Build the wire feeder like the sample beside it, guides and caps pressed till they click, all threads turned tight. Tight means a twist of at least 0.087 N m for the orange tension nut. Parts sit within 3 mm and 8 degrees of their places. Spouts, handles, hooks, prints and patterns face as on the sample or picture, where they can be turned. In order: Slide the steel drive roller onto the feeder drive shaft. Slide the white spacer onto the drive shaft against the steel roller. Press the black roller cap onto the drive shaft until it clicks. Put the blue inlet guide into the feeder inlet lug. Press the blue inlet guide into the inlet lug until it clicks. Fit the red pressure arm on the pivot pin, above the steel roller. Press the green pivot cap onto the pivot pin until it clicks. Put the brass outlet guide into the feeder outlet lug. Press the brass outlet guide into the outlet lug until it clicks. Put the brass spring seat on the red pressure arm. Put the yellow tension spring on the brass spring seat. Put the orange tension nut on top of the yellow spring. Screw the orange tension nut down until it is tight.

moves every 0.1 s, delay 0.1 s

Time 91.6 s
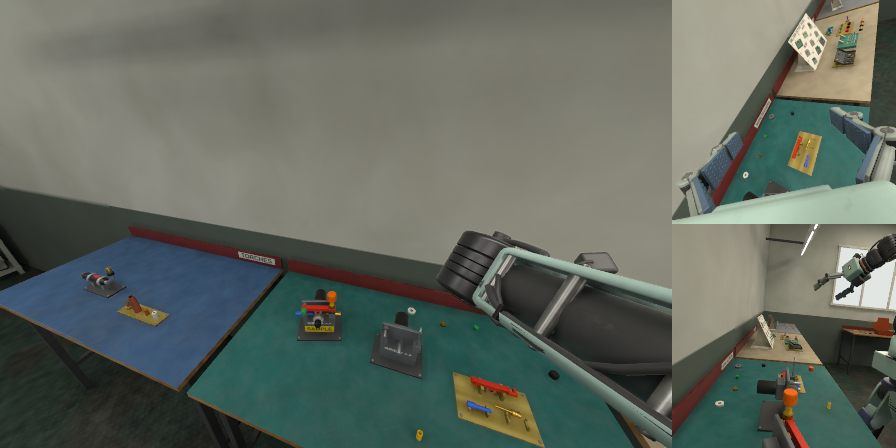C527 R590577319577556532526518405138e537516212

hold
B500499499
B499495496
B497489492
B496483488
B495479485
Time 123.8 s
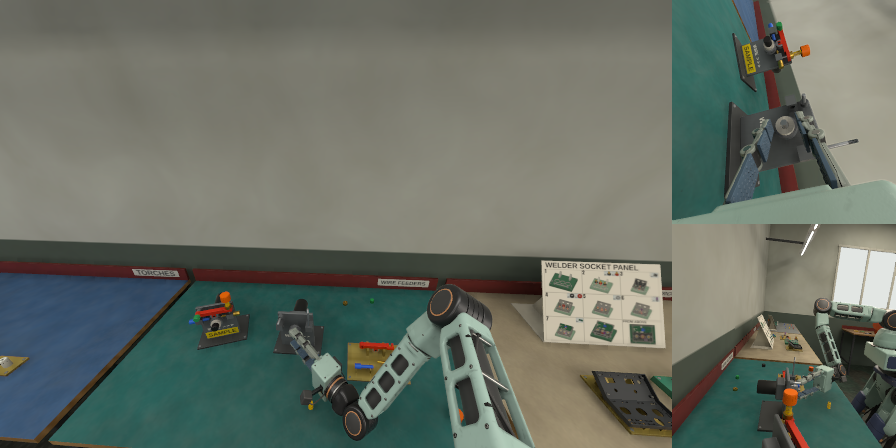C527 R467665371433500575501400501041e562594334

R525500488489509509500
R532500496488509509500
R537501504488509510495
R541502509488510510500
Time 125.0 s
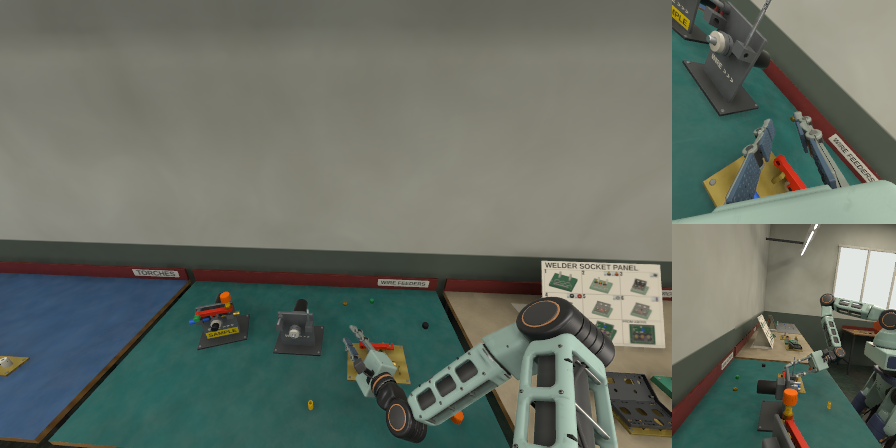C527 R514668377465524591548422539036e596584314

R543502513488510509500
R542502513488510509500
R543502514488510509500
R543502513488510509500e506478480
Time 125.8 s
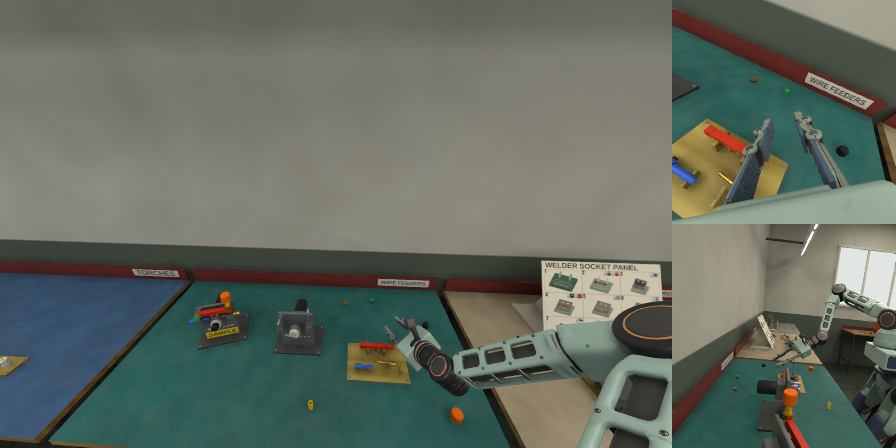C527 R553669389482549585580457542036e607566294

R543503513488510509500
R544503514488510509500
R545503514488510509500
R543503513488510509500
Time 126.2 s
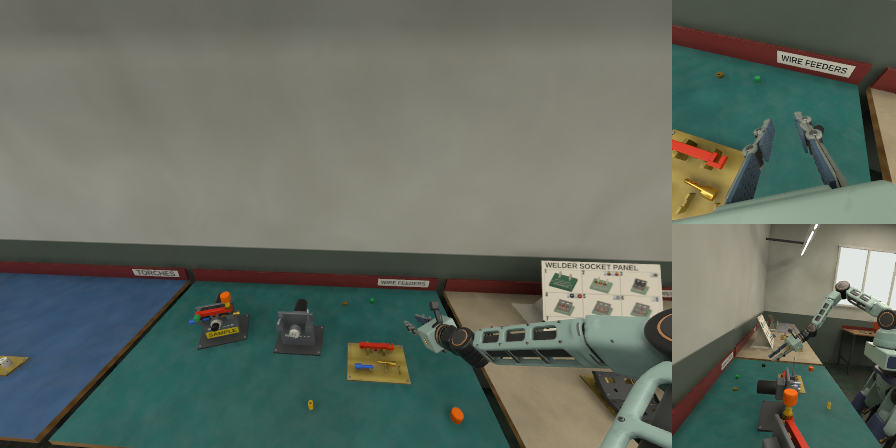C527 R572671395486562577590477536036e609562289

R536506512489510508500
R525511512490509507500
R513513510491507506500
R505511506494505504500
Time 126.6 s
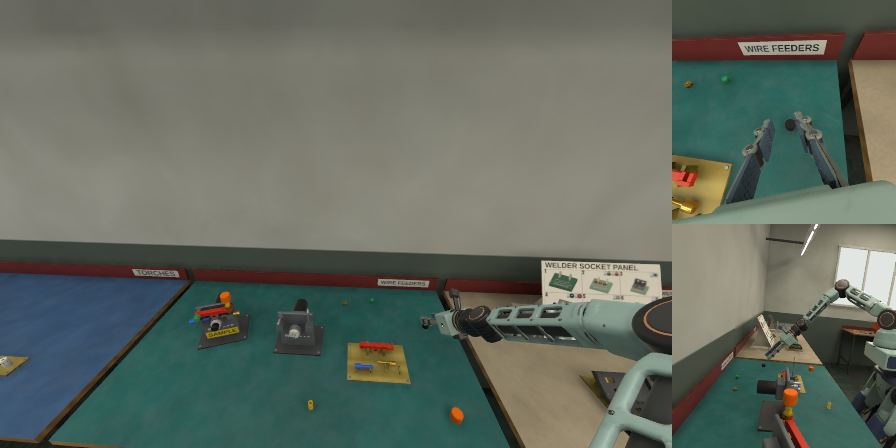C527 R588673401487573568597494525036e606561292

R501507503497503501500
R500503501499501500500
hold
hold
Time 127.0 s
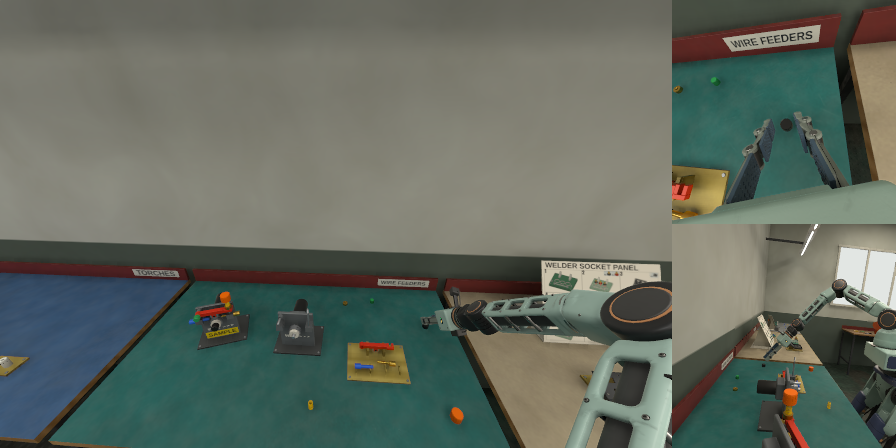C527 R589677403487576564598500521036e603561297

hold
R499505502
R499511504
R499515506
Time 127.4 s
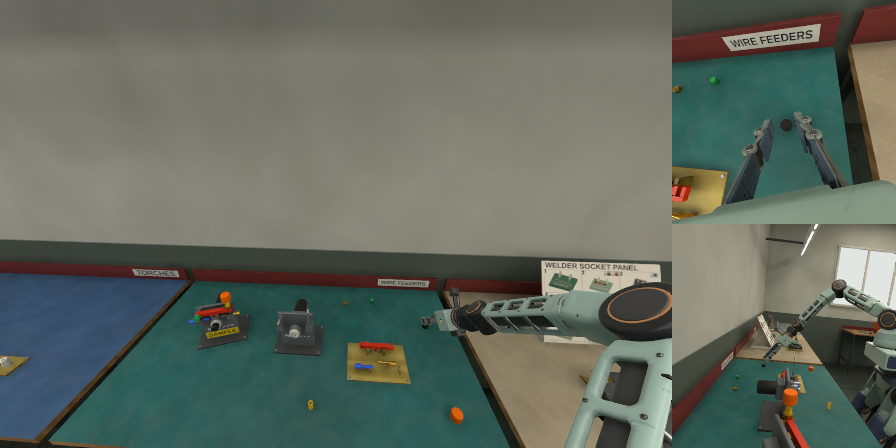C527 R589678404487576564598500520036e603562297

R499515506
R498514505
R499510504
R500505502
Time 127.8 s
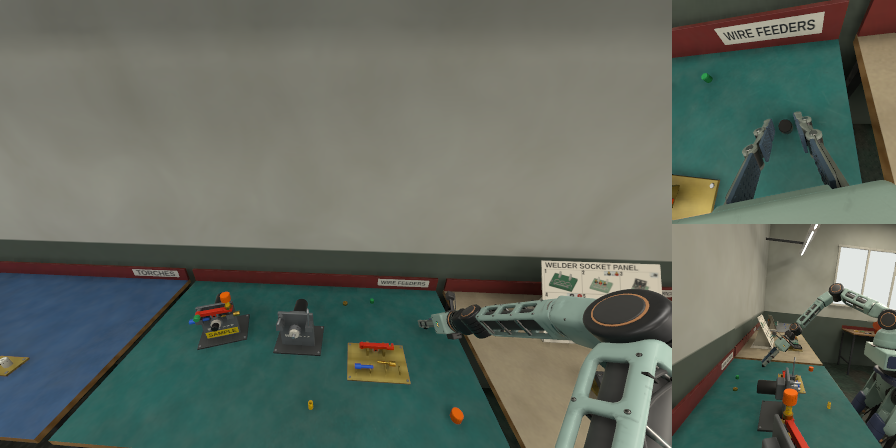C527 R588685406487576564598500520036e603567300

hold
hold
R500500500500500500474
hold
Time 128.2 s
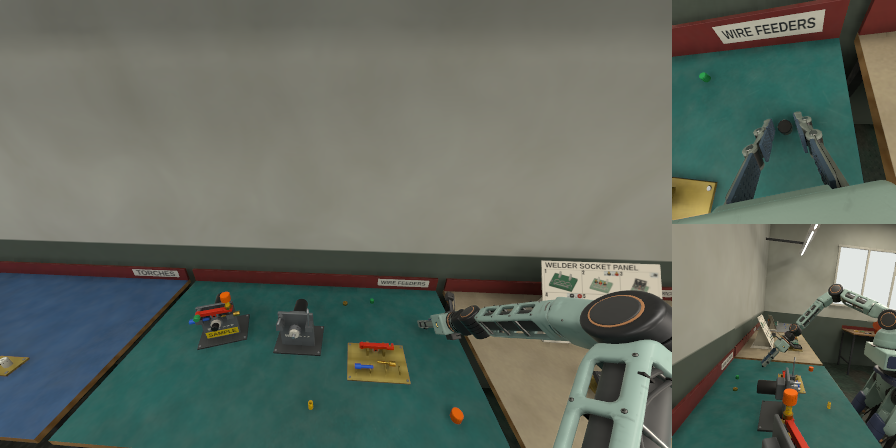C527 R588685406487576564598499520036e603569301

hold
hold
hold
hold
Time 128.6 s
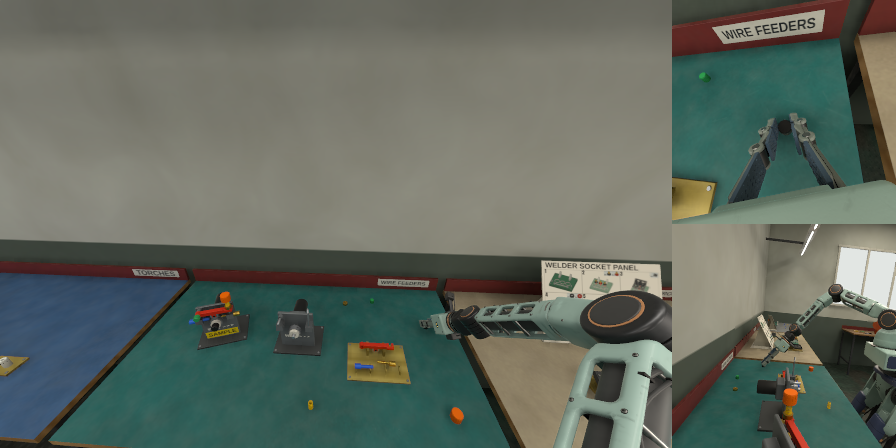C527 R588685406487576564598499520022e603569301

R500499500
R499494500502498498500
R498487499504496496500
R494480497506494493500
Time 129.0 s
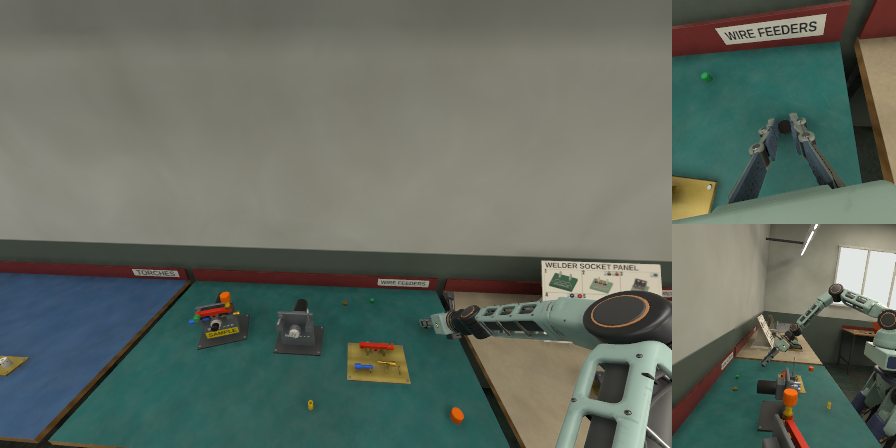C527 R588684406487575565597497522021e603568300

R486476494508491491500
R473478490510489489500
R463484486510489489500e498488494
R456487483510489489500e494488499
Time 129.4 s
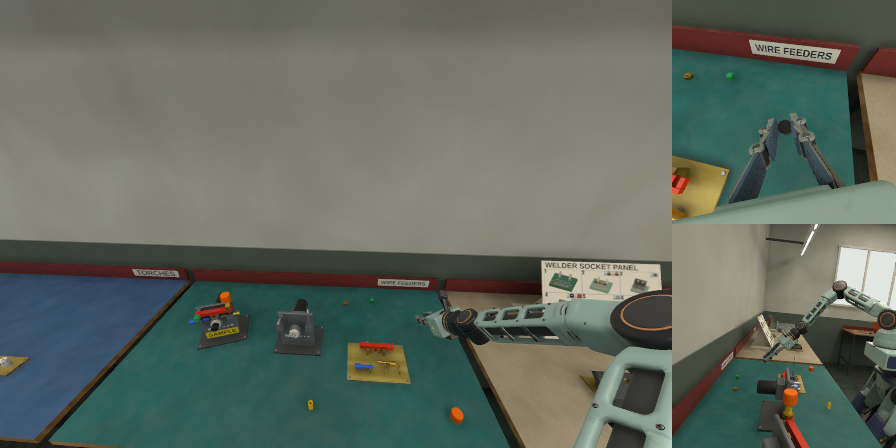C527 R579674403489568573592479534021e605563295

R453488483510488489500e491490504
R455489483510489489500
R454490482510489489500
R453491482510489489500
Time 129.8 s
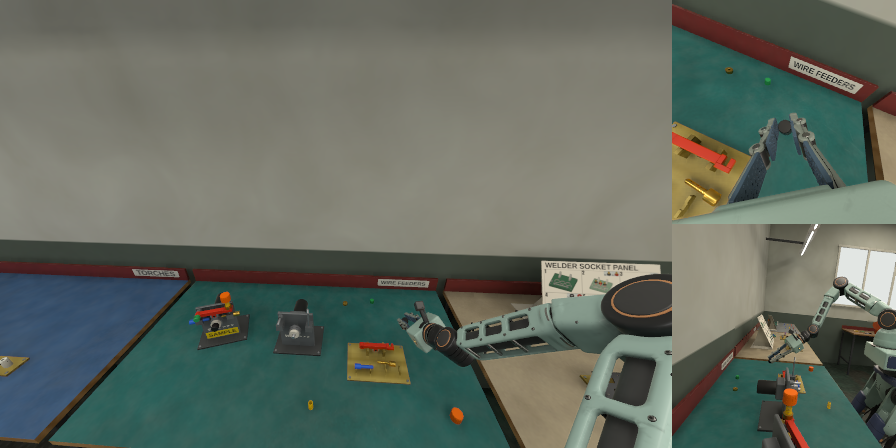C527 R559669395487558580580458543021e601558297

R455491483510489489500
R456492483510489489500
R454493482511489488500
R454495483511489488500
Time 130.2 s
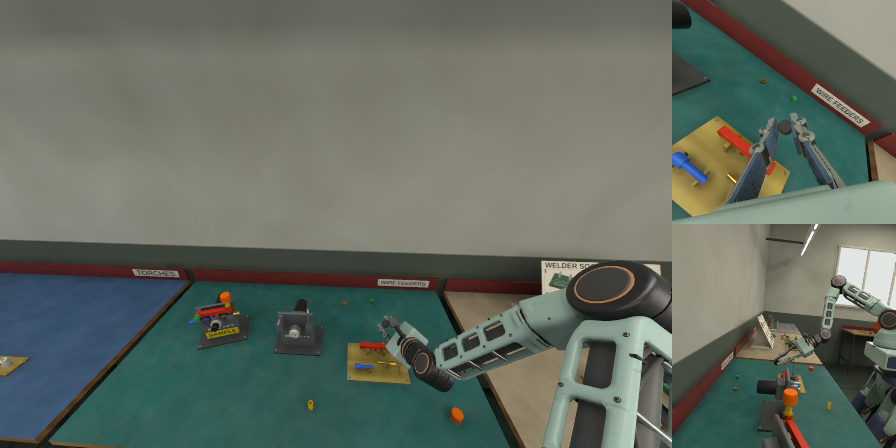C527 R539665387482548586563438547021e594557303

R455497483510489489500e477511526
R455497483510489489500e475512526
R455498483510489489500
R455499483510489488500
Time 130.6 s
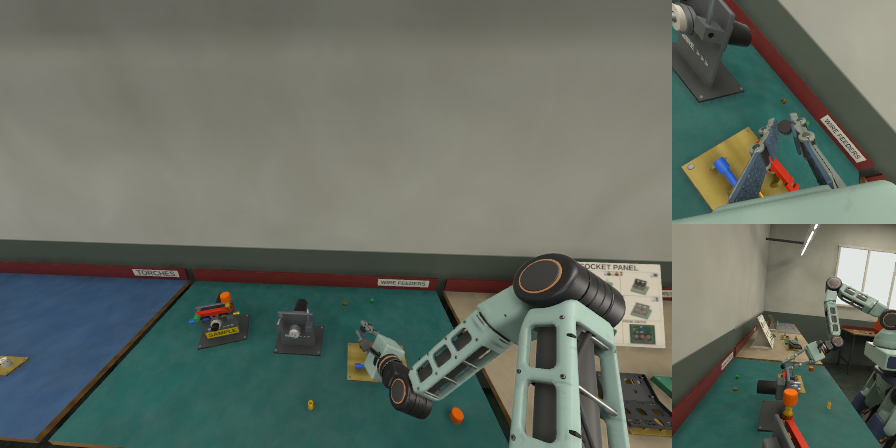C527 R519663379475537589543421545021e585562314

R455500483510489489500
R455501483510489489500
R456501484510489489500
R455501483510489488500
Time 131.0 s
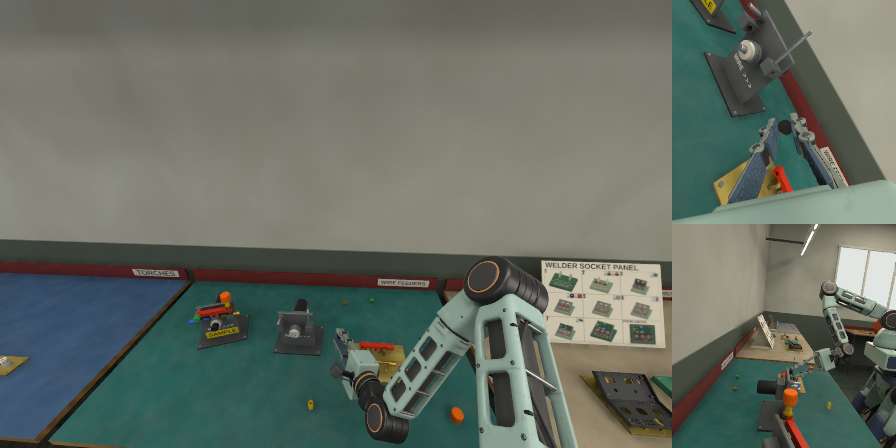C527 R500663371466529590521409537021e572570325

R455502483511489488500
R455502484511489489500
R456502484510489489500e456511511
R457502484509489489500
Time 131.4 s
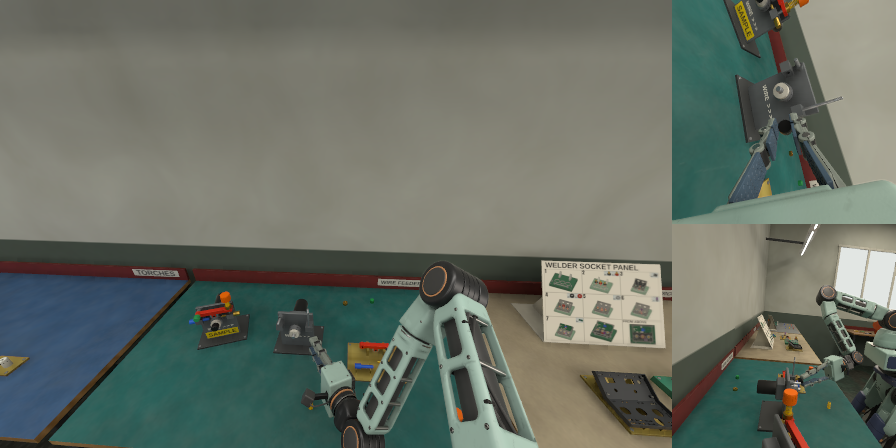C527 R480664364456521587499403523021e555578333

R460502487510489489500
R472502498509490489500
R484501510508491490500
R494500513506493493500
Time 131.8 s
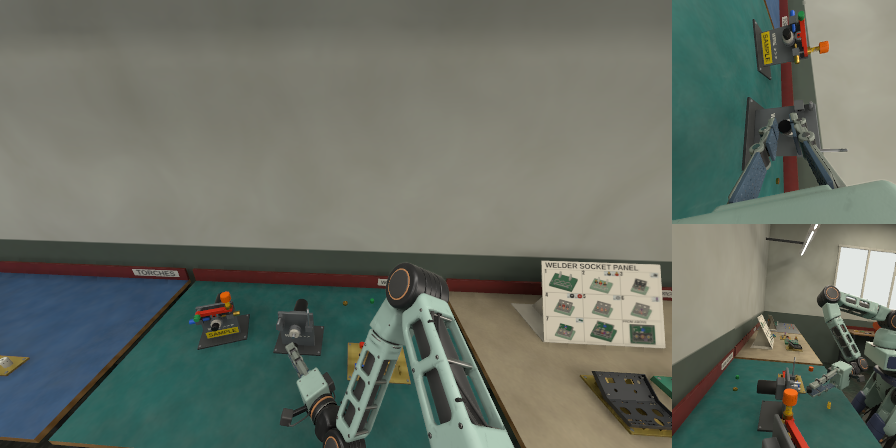C527 R465665361446517582480402507021e539580335

R500500511503495496500
R501500506501498498500
hold
hold
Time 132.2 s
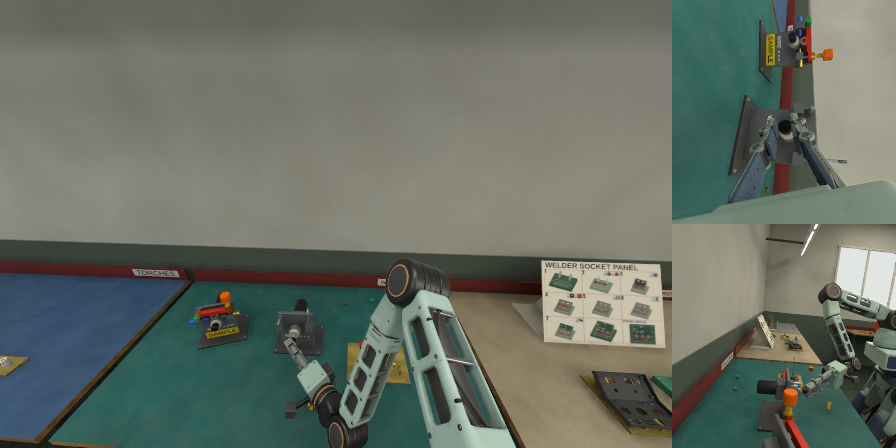C527 R464665365442516580474403501021e538576334

hold
R501500502501500500500
R501500504501499500500
R500501505
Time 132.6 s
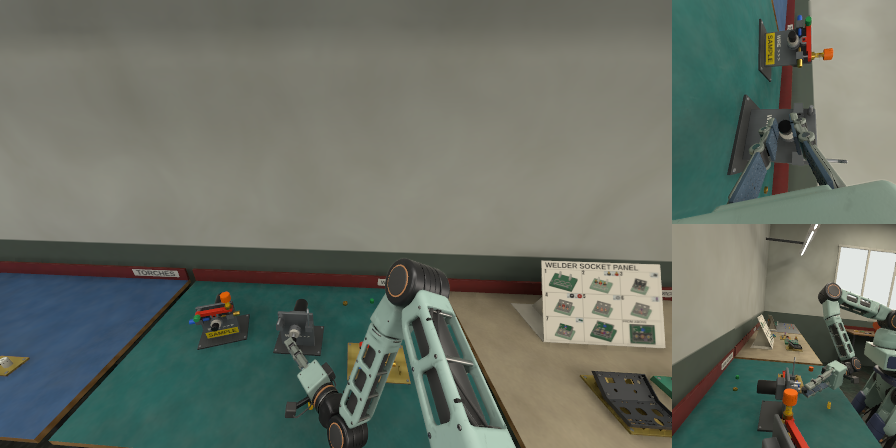C527 R464665365442516580474403500021e538577334

R500500505
R500500505
R500500506
R501500506
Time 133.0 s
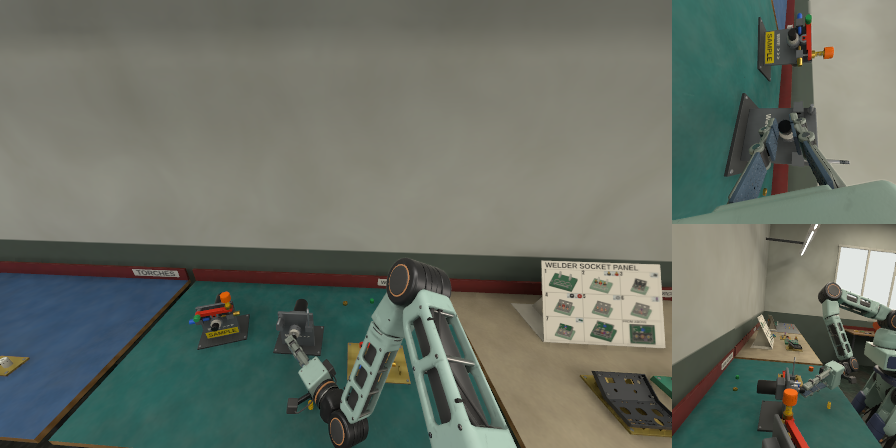C527 R464665367442516580475403500021e538576334

R501500505
R501500506
R501500506
R501500509
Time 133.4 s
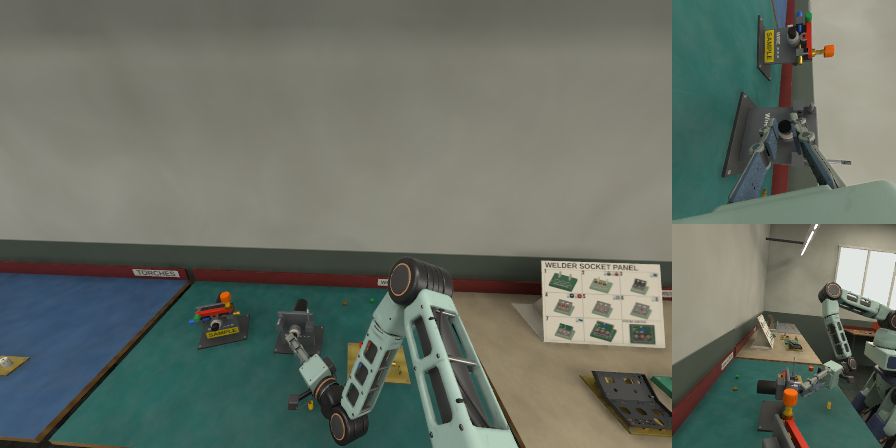C527 R464665369441516579474403500021e539576334

R501500511
R501500513
R501500515
hold
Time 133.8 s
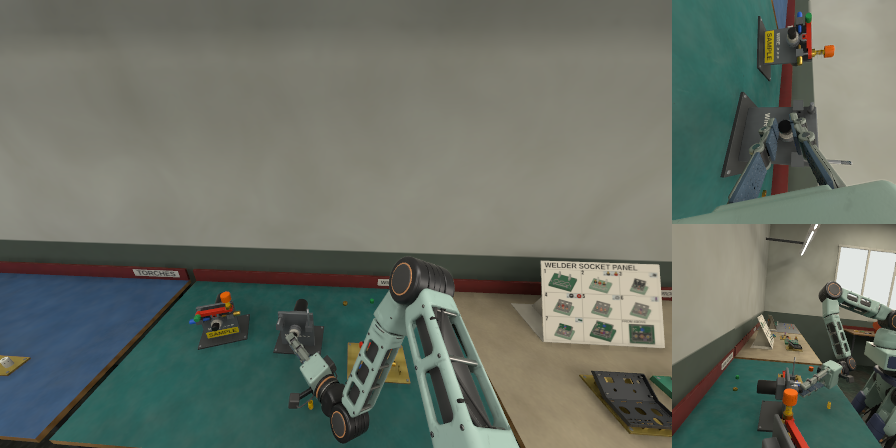C527 R464665370440516579474403500021e539575335

hold
hold
hold
hold
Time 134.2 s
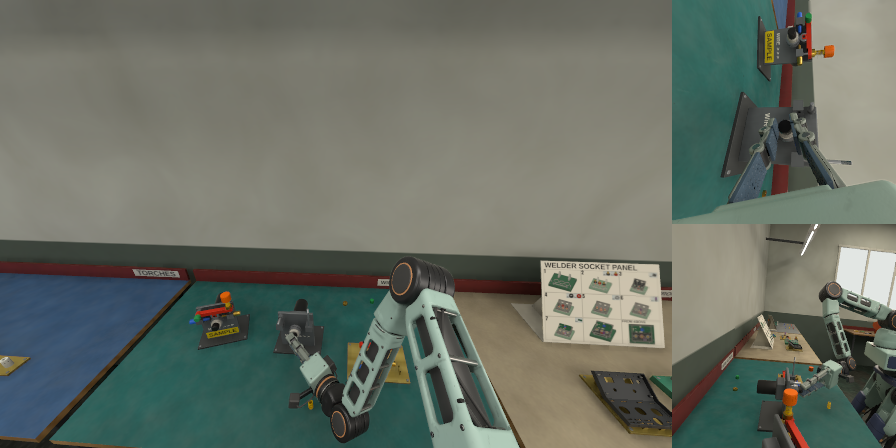C527 R464665370440516579475403500021e539575335

hold
hold
R500500508
R500500502500500500510
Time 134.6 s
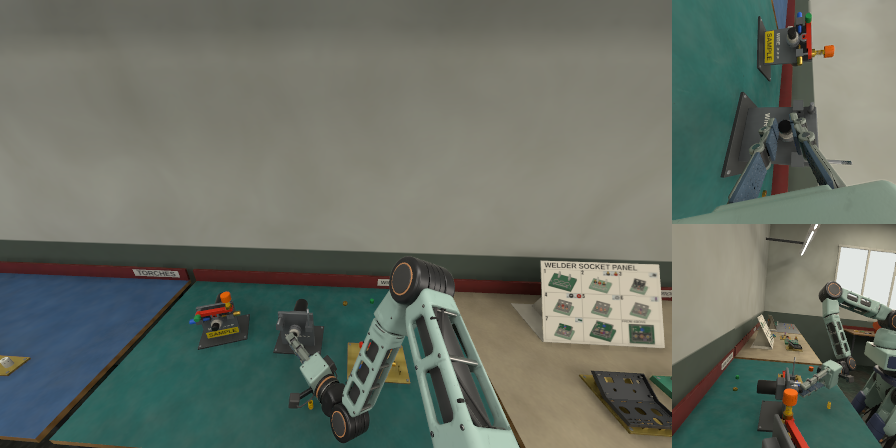C527 R464665370440516579475403501021e539575335

R500500501500500500509
hold
R499500499
R500500498
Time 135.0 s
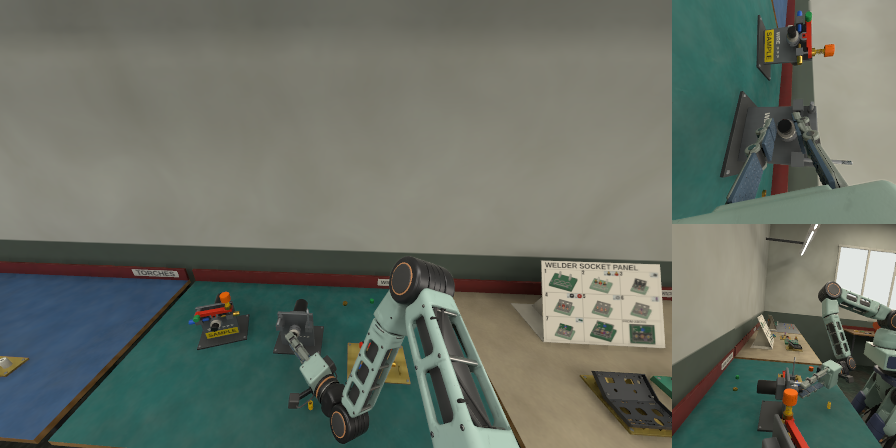C527 R465665369441516579474403500031e539575334

R503499495497502500500
R507497490494504499500
R512495485490507499500
R518495482487510499500
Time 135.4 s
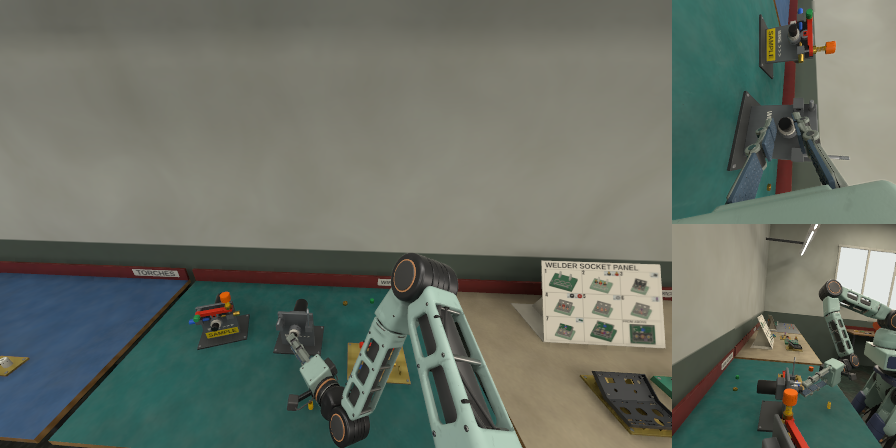C527 R467664366444522580474404508031e540573333

R525496484486512498500
R530499490486512498491
R534501494485512498500
R535503497485511498500
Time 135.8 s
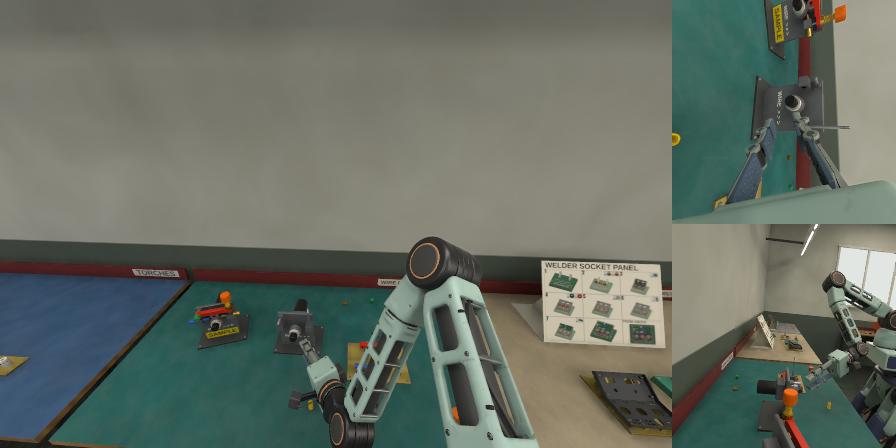C527 R478663360460541582475409533031e545562329

R536504498485511498500
R536506498485512498500
R535507498485512498500
R534508498485512498500
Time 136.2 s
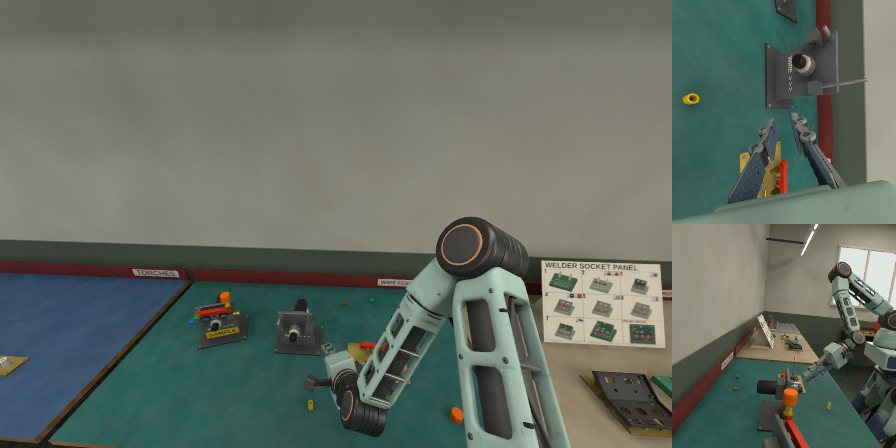C527 R494665359475560576481420557021e552548320

R535508499485512498500
R534508499485512498500
R535509499485512498500
R533510499485511497500
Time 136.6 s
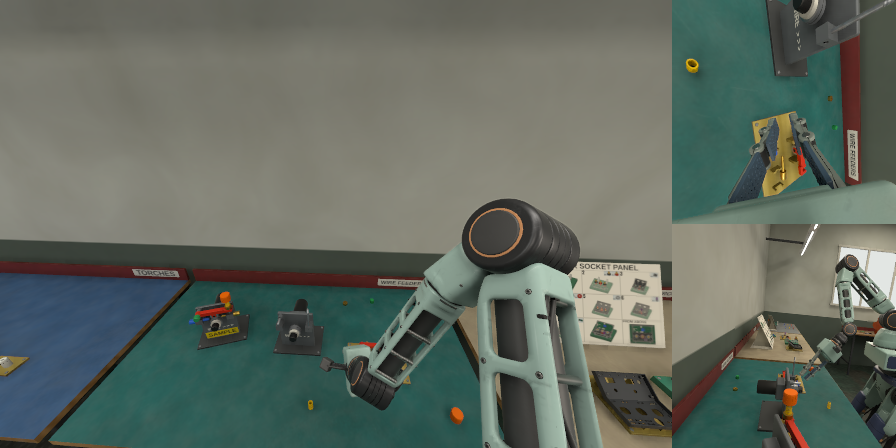C527 R509669359490576564491435576022e555538311

R526512502486511497500
R516515504487510498500
R508514504490508499500
R502510503494505499500
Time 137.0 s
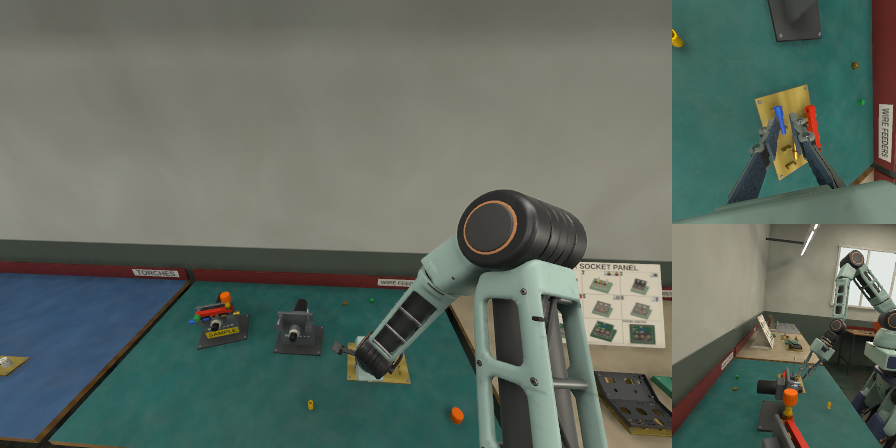C527 R519675360501588548502452588022e551533307

R500505501
hold
hold
R500505501500500500500
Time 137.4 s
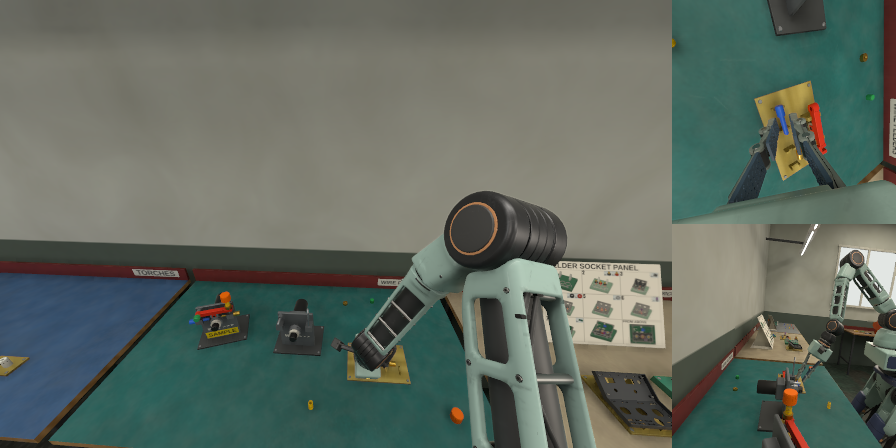C527 R519677360503589545505455589022e548534308

R500509503
R500512504
R500514505500501501500
R500512505
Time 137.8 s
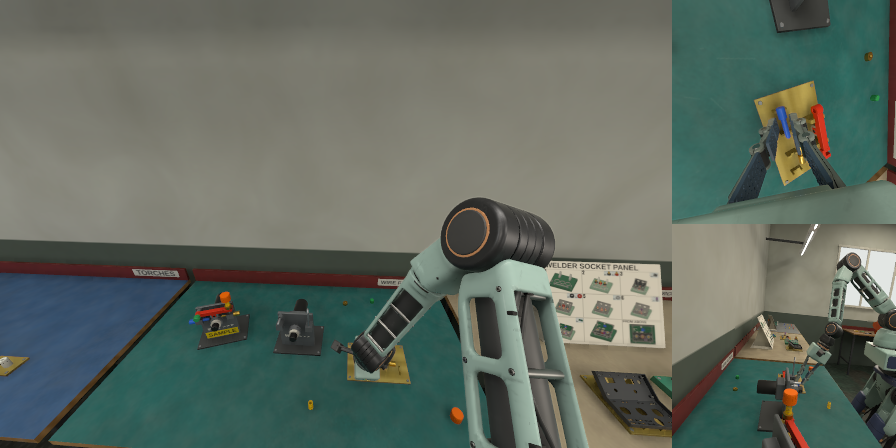C527 R519681361502590544505456589022e549537312

R500508503
R500504501
hold
hold
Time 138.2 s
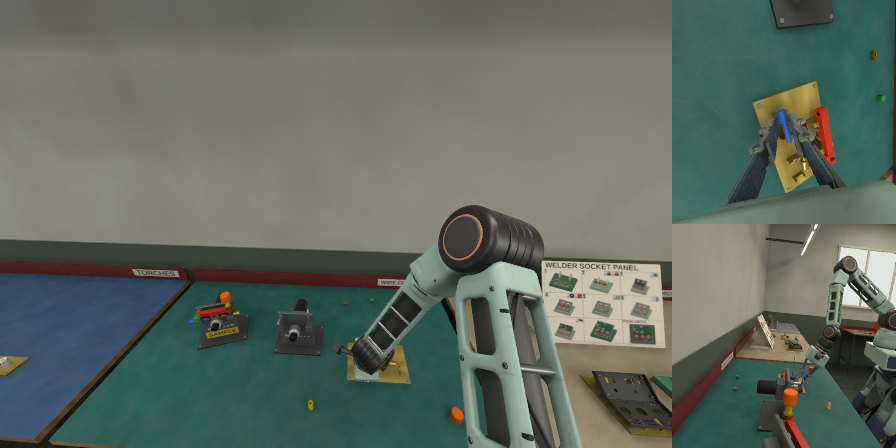C527 R519684362502590544506456589022e550541315

R500499500500500500485
hold
hold
hold
hold
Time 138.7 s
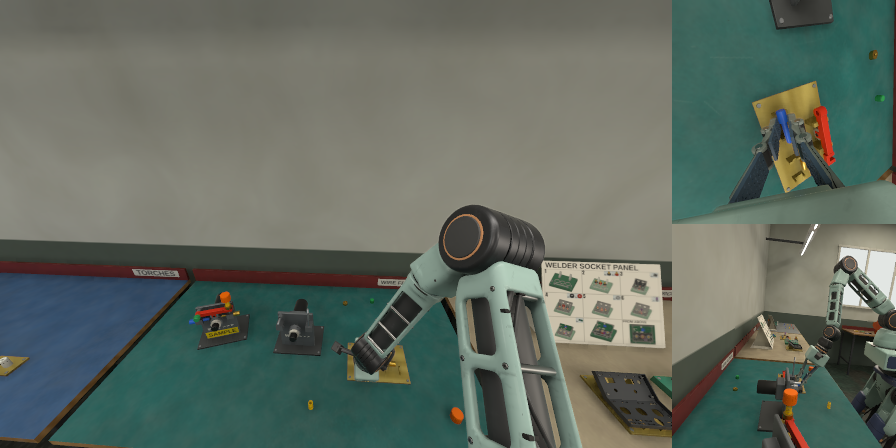C527 R519684363502590544506456589015e550541315

hold
R500499500
R500493500
R499484499
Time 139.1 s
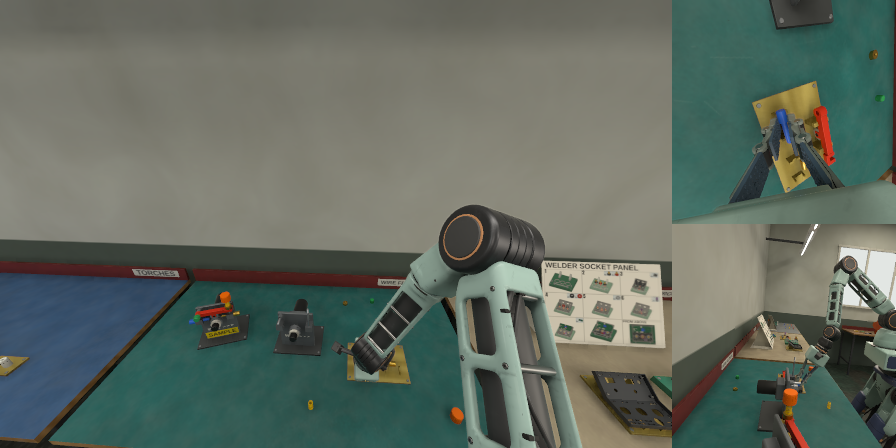C527 R519684363502590544506456589014e550541315

R494473497
R487465496501500500500
R474469491501500499500
R462478488501500499500
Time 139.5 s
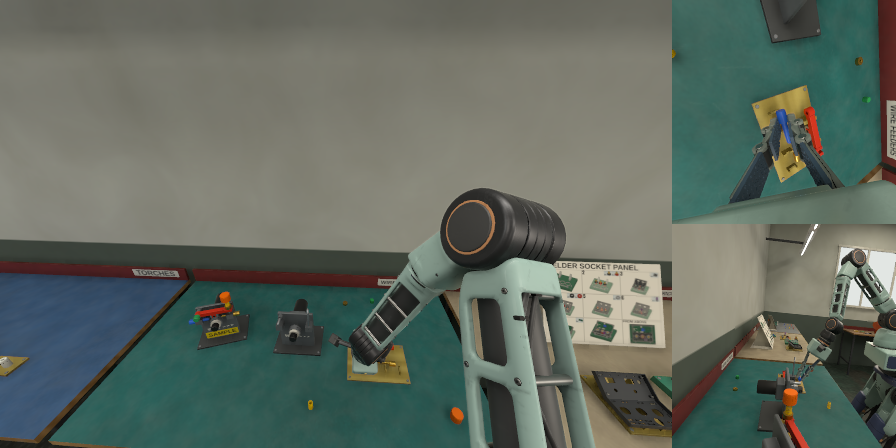C527 R517673361502589545506455589014e545531305

R454486485
R452492485
R450494488501500500500
R449495492e479506505
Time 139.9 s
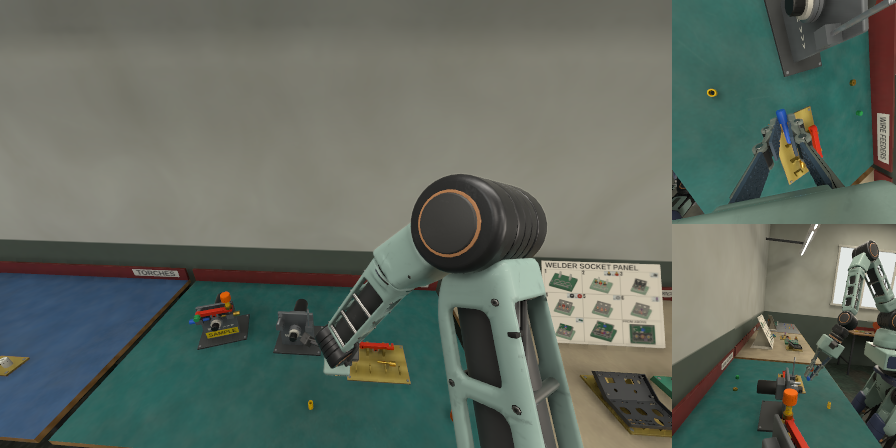C527 R498665355503589546505454589014e532527300

R450495498501499501500e481509508
R450494505e480511509
R449494511e479514511
R451494516501500500500e479516513
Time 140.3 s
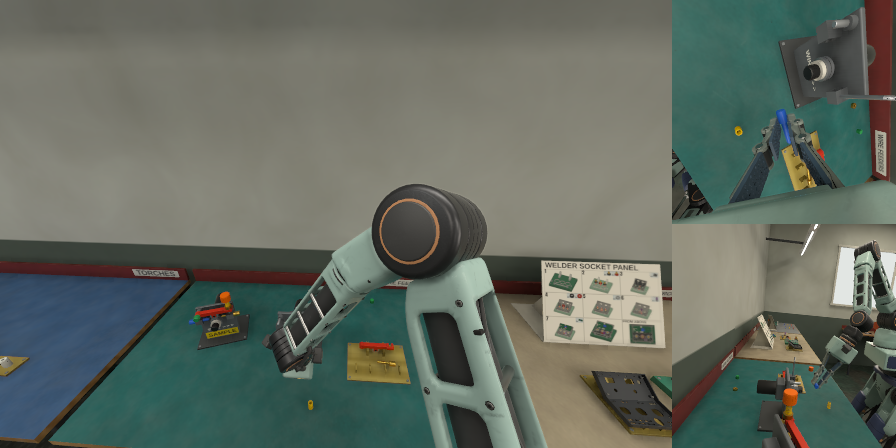C527 R475663354502588547505453588014e522530303

R453494521
R454494524
R456495526502499501500
R457494528
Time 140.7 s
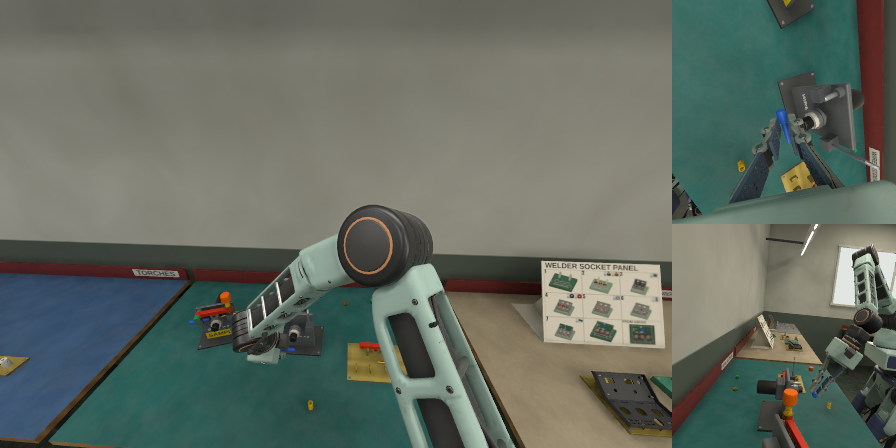C527 R454661362503588547505453588014e513539309

R457494529
R460495528
R477495524502500500500
R496496519
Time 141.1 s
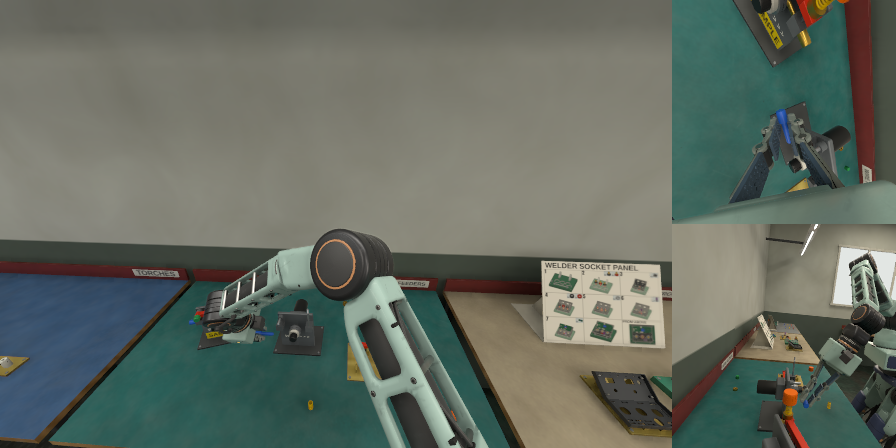C527 R436658374502588548505452588014e504550315

R508497510502499501500
R512498504
R508499500
hold
